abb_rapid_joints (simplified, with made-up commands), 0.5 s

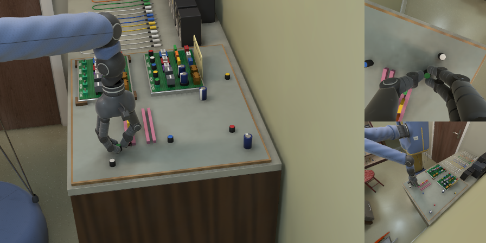R joints 115 52 -126 116 -70 7 -53, 673 -350 44, 0 0 -100, -92 -40 0, 3, tips 0 -14 176, 15 14 178, -15 11 177. Torso joints 607. Base. Camera 878 -1715 1112, -1 81 -59, 100 0 -3
MoveAbsJ [115.1,51.8,-125.9,115.9,-69.7,6.7,-53.1], v10, fine, tool0;
g_MoveTo 3.1;
Set_thumb [0.0,-13.5,176.0];
Set_index [15.2,13.7,177.8];
Set_middle [-15.2,10.5,177.5];
Set_torso [607.2];
Set_base [0.0,0.0,0.0];

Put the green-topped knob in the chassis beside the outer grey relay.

MoveAbsJ [117.7,44.9,-122.5,123.1,-70.8,10.3,-48.9], v300, fine, tool0;
g_MoveTo 0.0;
Set_thumb [0.0,-7.4,174.0];
Set_index [15.2,7.7,175.8];
Set_middle [-15.2,7.1,175.9];
